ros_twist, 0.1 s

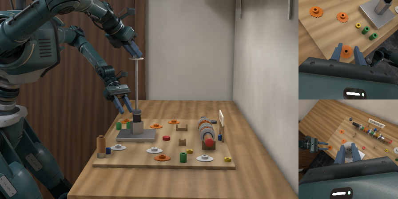R 446 8 328, 49 51 -70, 72 -70 0, 20. L 377 255 66, 48 -50 -72, -72 -69 0, 37. Base. Camera 608 -1625 453, -7 98 -18, 100 7 0

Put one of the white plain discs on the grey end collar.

right_twist: {linear: {x: -0.006, y: -0.002, z: -0.192}, angular: {x: 0.00, y: 0.00, z: 0.00}}
right_gripper: {position: 0.000}
left_twist: {linear: {x: 0.000, y: 0.000, z: 0.000}, angular: {x: 0.00, y: 0.00, z: 0.00}}
left_gripper: {position: 0.037}
cmd_vel: {linear: {x: 0.000, y: 0.000}, angular: {z: 0.00}}
